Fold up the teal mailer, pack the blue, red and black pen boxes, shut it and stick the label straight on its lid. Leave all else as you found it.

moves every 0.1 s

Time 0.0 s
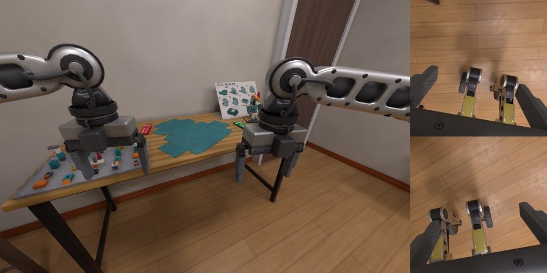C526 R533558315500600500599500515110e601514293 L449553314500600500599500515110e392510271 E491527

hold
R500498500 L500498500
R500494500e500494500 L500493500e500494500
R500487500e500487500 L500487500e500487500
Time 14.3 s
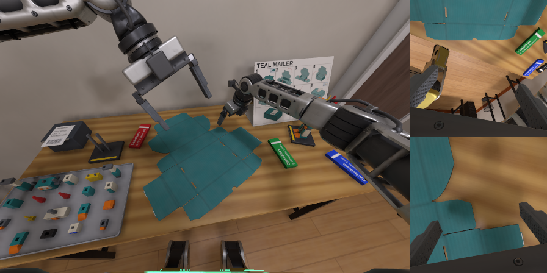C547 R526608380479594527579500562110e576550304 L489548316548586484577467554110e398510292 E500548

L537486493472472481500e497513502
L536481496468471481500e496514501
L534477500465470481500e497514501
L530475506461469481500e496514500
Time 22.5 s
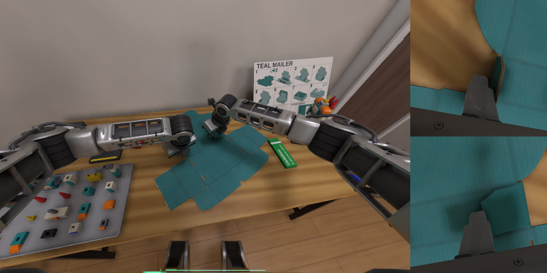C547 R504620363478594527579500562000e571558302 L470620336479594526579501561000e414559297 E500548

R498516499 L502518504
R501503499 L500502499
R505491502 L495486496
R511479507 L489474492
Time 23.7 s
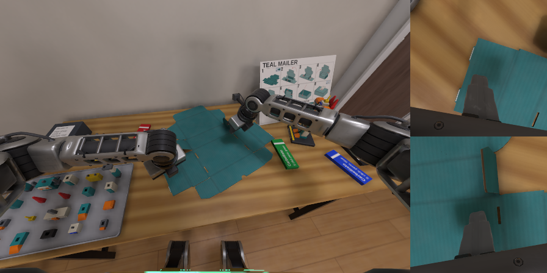C547 R531613361478594527579500562000e590554296 L466613310484597520579500561000e403559290 E500548

R541503467 L521504451493500495500e509514498
R541502468 L521503451494499496500e512516499
R541503468 L521503452494499496500
R540503469 L519504454494500495500
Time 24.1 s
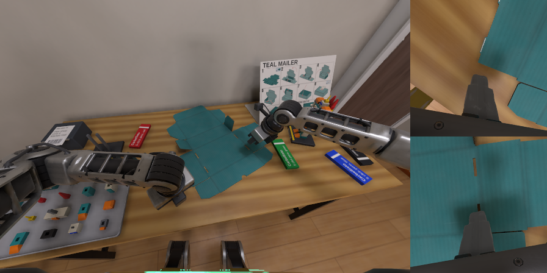C547 R549614346478594527579500562000e608552282 L475615289491599511579500562000e408566290 E500548

R532502475 L516503462495500496500
R523502482 L512502473496500498500
R512502490 L506501487
L501500496499500499500
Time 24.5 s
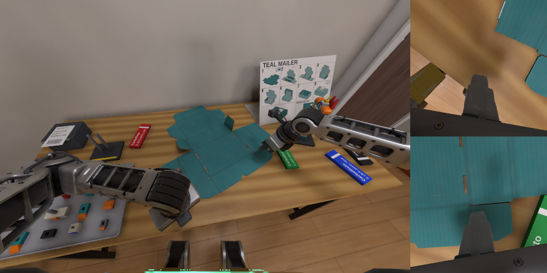C547 R558615340478594527579500562000e616549272 L480616279494600507579501562000e413572288 E500548

hold
hold
R495501503500502500540 L495500506501501501500
R489502505500503500540 L490499512502501501500
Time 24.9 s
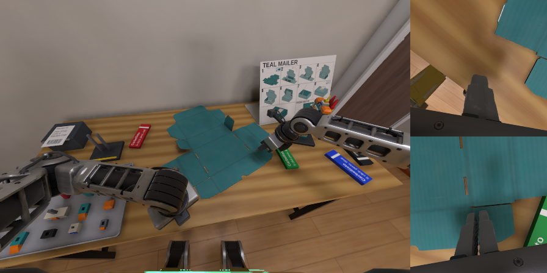C547 R556615341479594527580501560020e616550273 L478615281494600507579500561000e411571288 E500548

R483504506500505500540 L485497516502501502500
R480505507500506500534 L482496518503501502500e482485500
R479506508500506500500 L480496520503501502500
R479506508500505500500 L480497520503501502500
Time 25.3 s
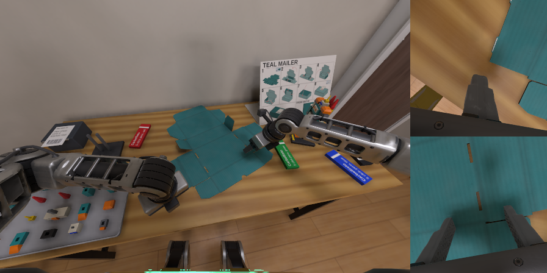C547 R547618344481594529585501553070e610553278 L470614289491599512580500560000e404566287 E500548

R481509506500503500500 L481497520503501502500
R485512505 L481496521503501503500
R492513503 L481497521503501503500
R496511500e496502503 L482498521503502502500
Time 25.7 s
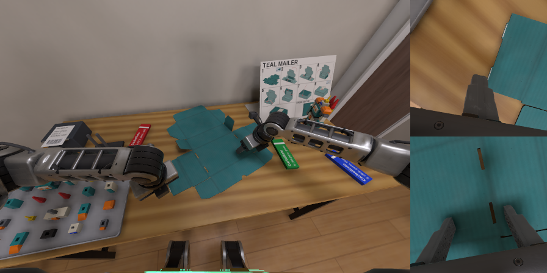C547 R542623345482594529586501552070e605557282 L462612298488598516581501558000e397560285 E500548

R496507496 L483498523503502502500
R492502493500499500500 L485499524503501502500
R486502488 L487500525504501502500
R481502484499498500500 L489501526504501502500
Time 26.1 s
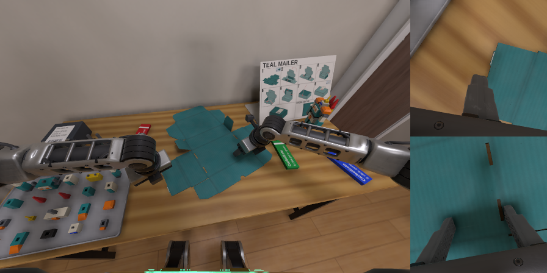C547 R538623342482594530585500552070e604558283 L455612309485597522582500557000e393556283 E500548

R480502483 L490502526503501502500e498493502
R481502483500499500500 L491503526503501502500e499493503
R484502486500499500500 L491502527503501503500
R488503488 L491502526503501502500
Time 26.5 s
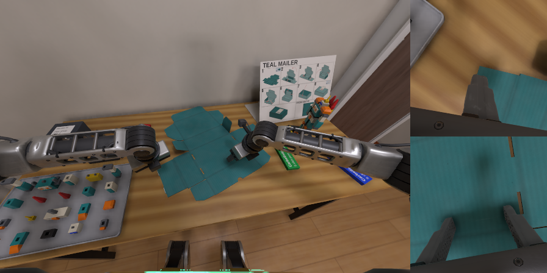C547 R531623336481594529584500554069e602560284 L451613320482595526583501556000e392554284 E500548

R493504493500499500500 L493502521503501501500
L495501515502501501500
R499505499 L498500508
hold
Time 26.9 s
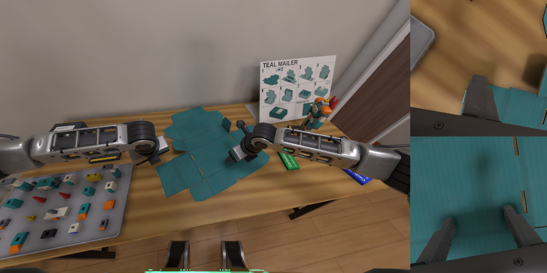C547 R529623335481594529584500554069e602560284 L449614326481594528584500555000e392553285 E500548

L500501500
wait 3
R500507499 L510503513500502500500
R500509499 L520506526500503500500
R500510499 L524507531500503500500
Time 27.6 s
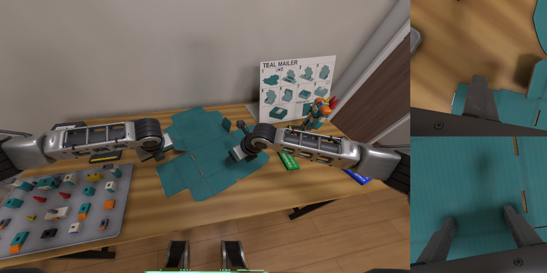C547 R529623335481594530584500554069e602560284 L453615331482594529585500553000e397555288 E500548

L522506530500503500500
L518502522
L515498512e514497511
L512493508
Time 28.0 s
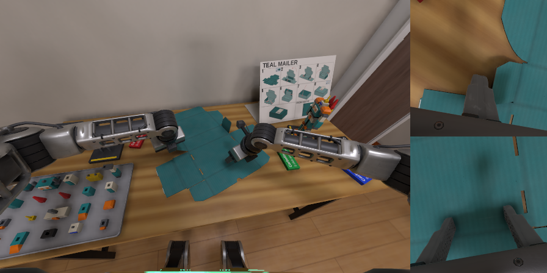C547 R529623335481594530584500554069e602560284 L461616340483594529586501550000e406556295 E500548

L511490508
L515488510
L519489511
L521492512500501500500
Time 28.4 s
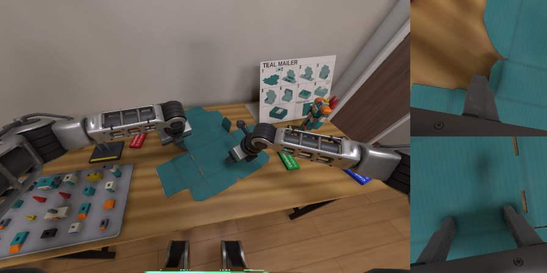C547 R529623335481594530584500554069e602560284 L467611344483594529586500550000e412554299 E500548

L522495513
L522503513
L521510513
L517517510
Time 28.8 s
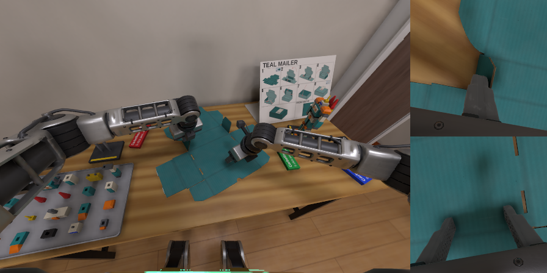C547 R529623335481594530584500554069e602560284 L478611350483594529587501550000e422554303 E500548

L513521508
L509524506
L506524505
L503516502
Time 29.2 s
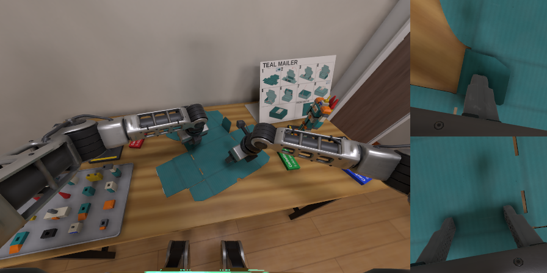C547 R529623335481594530584500554069e602560284 L482621352483594529587500550000e429559303 E500548

L499504500
L494489497e491491502
L488476494
L481476491
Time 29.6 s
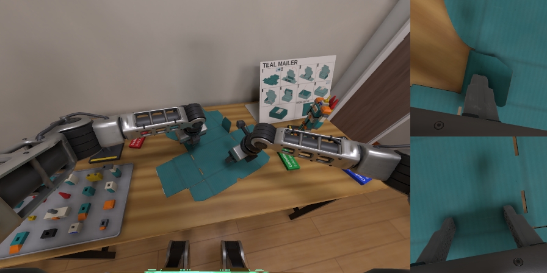C547 R529623335481594530584500554069e602560284 L480617351483594530587500550000e425556303 E500548

R500508499 L477484488
R500500499 L476492488
R502492499 L479498485
R512490500500501500500 L486502470497500499500
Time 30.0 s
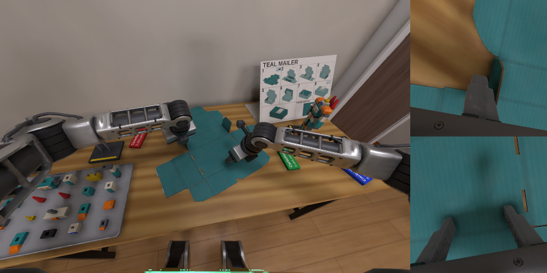C547 R529623334481594529584500555070e602560284 L471612346483594529587500550000e414555299 E500548

R523494499500502500500 L494504454494500497500e480504488
R528498497500502500500 L501506447493499496500e484506488
R529499497500502500500 L506507447493499497500e491509490
R529500498500502500500 L513508448493500497500e499512493
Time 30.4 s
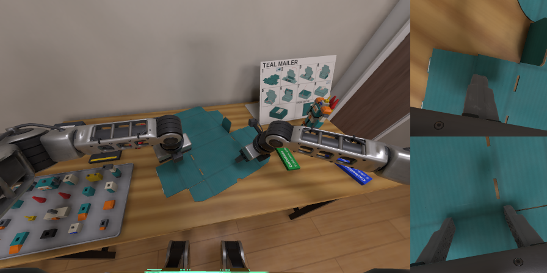C547 R541620333482594529585500552070e610556278 L470614323488597521587500550000e407558294 E500548

R526501497500503500500 L520508450493500496500e506514496
R516505498 L523508452493500496500e511516498
R506509500 L523508454493500497500e514518498
R501511501 L518507462494500497500e512514498
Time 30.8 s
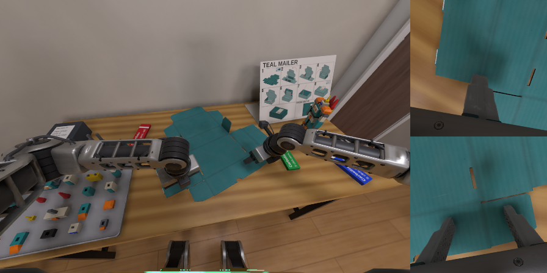C547 R548622333483594530587500550070e613554273 L479618302493599511587501550000e411565292 E500548

R499509500 L513505473496500498500
R500506499 L508502486498500499500
hold
hold
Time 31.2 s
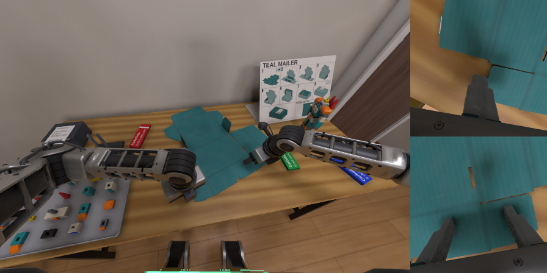C547 R548623333483594530587500550070e613555274 L483619294495600508587500550000e413567292 E500548

hold
hold
hold
L500501501
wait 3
R500508499 L500509500
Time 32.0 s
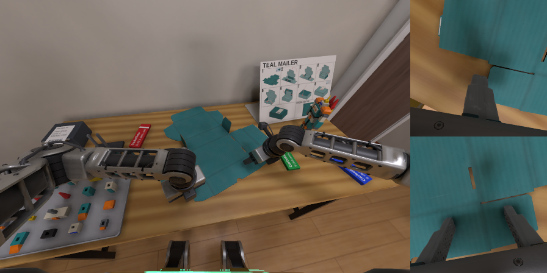C547 R548623333483594530587500550070e613555273 L483619294495600507587501550000e413567292 E500548

R500510499 L500517500
L500515501
L500508501
L505503503
